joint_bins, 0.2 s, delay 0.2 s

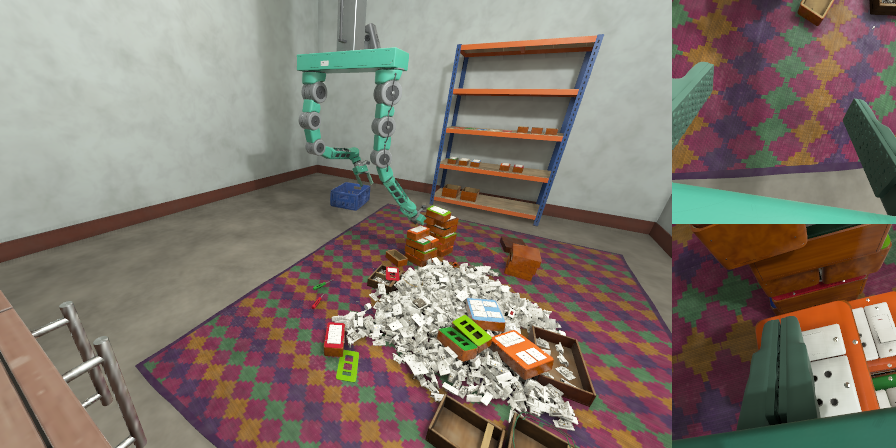R joints 42 -2 -10 53 119 -21 56, 331 -442 241, 72 -26 -64, -35 -94 0, 0. L joints -13 -12 15 81 69 -103 118, 340 11 446, -13 -58 -80, -97 23 -1, 104. Torso joints 53. Base. Camera -1476 -884 975, 78 49 -39, 55 -84 3

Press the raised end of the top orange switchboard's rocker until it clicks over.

128 128 128 128 129 128 127 1 128 128 128 128 128 128 128 255 128 128 128 128
